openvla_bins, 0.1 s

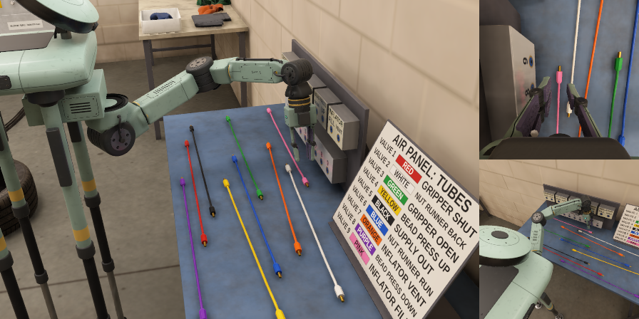R 191 -16 1462, 12 95 30, -98 16 -12, 28. Base. Camera 800, -4 -87 -49

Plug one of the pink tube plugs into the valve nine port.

128 128 128 128 128 128 59 128 128 128
